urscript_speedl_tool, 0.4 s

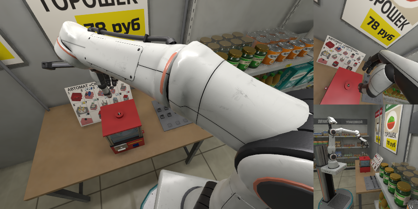R -207 408 436, 1 100 1, -9 -1 100, 50, tips 22 31 176, 34 102 178, 9 102 178, -14 57 94, -30 56 84. Base. Camera 868, 0 77 64, 100 0 0

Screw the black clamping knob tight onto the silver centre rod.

speedl(in_tool([-0.003, -0.001, -0.001, 0.00, 0.00, 0.00]), a=5)
rq_move(162)
set_thumb([0.000, 0.000, 0.000])
set_index([0.000, 0.000, 0.000])
set_middle([0.000, 0.000, 0.000])
set_ring([0.000, 0.000, 0.000])
set_little([0.000, 0.000, 0.000])
set_base([-0.003, 0.053, 0.000])
